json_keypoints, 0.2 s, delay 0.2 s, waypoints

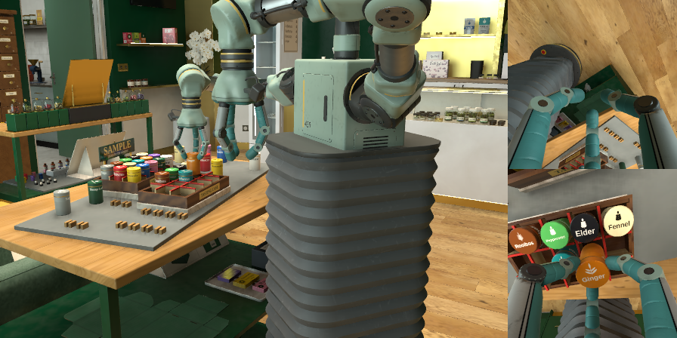R 327 -410 152, 0 0 -100, -100 -7 0, 38, tips 0 -26 147, 24 14 146, -23 14 146. L 398 254 291, 0 0 -100, 85 53 0, 26, tips 0 21 147, 18 -10 147, -18 -11 147. Base. Camera 685 1097 470, -34 -91 -23, -94 35 0
{"right": {"points": [326.4, -410.0, 271.6, 355.6, -408.2, 151.7, 297.8, -412.3, 151.6], "thumb": [0.0, -26.4, 146.5], "index": [23.7, 13.9, 146.3], "middle": [-23.2, 13.6, 146.3]}, "left": {"points": [398.7, 253.9, 410.9, 417.6, 266.0, 290.8, 378.9, 241.6, 291.0], "thumb": [0.0, 21.1, 146.6], "index": [18.1, -10.1, 147.0], "middle": [-18.0, -10.5, 146.5]}, "base": [0.0, 0.0, 0.000]}

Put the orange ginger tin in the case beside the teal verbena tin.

{"right": {"points": [326.6, -409.9, 233.6, 348.6, -408.8, 113.7, 305.2, -411.5, 113.6], "thumb": [0.0, -15.1, 142.4], "index": [10.5, 4.9, 140.3], "middle": [-11.0, 5.7, 141.2]}, "left": {"points": [397.8, 254.3, 411.1, 417.2, 265.8, 291.0, 378.6, 241.5, 291.1], "thumb": [0.0, 20.8, 147.3], "middle": [-18.1, -10.6, 146.5]}}
